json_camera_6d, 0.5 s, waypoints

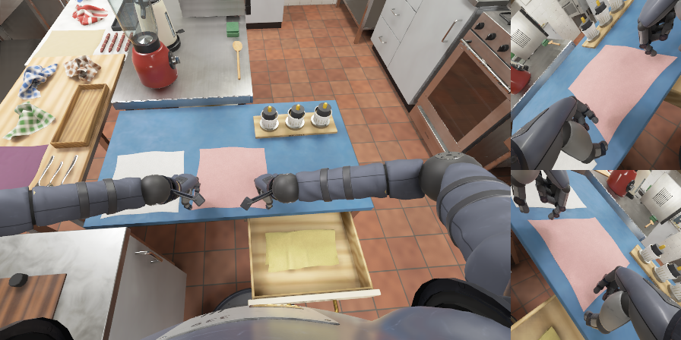R 29 97 789, 5 62 78, -41 -70 59, 22, tips 15 21 124, 15 72 126, 7 43 74, -10 40 66, -21 39 59. L -201 96 780, -3 63 77, -26 74 -61, 22, tips 15 -21 125, 15 -72 126, 6 -43 74, -10 -41 66, -21 -39 60. Base. Head -5 58. Camera 1609, 0 -53 -85
{"right": {"position": [0.029, 0.097, 0.789], "rotation": [-0.909, 0.352, -0.223, -0.414, -0.697, 0.585], "gripper": 0.022, "thumb": [0.015, 0.021, 0.124], "index": [0.015, 0.072, 0.126], "middle": [0.007, 0.043, 0.074], "ring": [-0.010, 0.040, 0.066], "little": [-0.021, 0.039, 0.059]}, "left": {"position": [-0.201, 0.096, 0.780], "rotation": [0.964, 0.222, -0.146, -0.264, 0.743, -0.615], "gripper": 0.022, "thumb": [0.015, -0.021, 0.125], "index": [0.015, -0.072, 0.126], "middle": [0.006, -0.043, 0.074], "ring": [-0.010, -0.041, 0.066], "little": [-0.021, -0.039, 0.060]}, "base": [0.000, 0.000, 0.000], "head": [-0.088, 1.011]}

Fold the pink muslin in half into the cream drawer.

{"right": {"position": [0.029, 0.103, 0.800], "rotation": [-0.909, 0.353, -0.223, -0.415, -0.698, 0.583], "gripper": 0.022, "thumb": [0.015, 0.021, 0.124], "index": [0.015, 0.072, 0.126], "middle": [0.006, 0.043, 0.074], "ring": [-0.010, 0.040, 0.066], "little": [-0.021, 0.039, 0.059]}, "left": {"position": [-0.201, 0.107, 0.797], "rotation": [0.964, 0.222, -0.144, -0.263, 0.744, -0.614], "gripper": 0.022, "thumb": [0.015, -0.021, 0.125], "index": [0.015, -0.072, 0.126], "middle": [0.006, -0.043, 0.074], "ring": [-0.010, -0.041, 0.066], "little": [-0.021, -0.039, 0.060]}, "base": [0.000, 0.000, 0.000], "head": [-0.087, 1.010]}
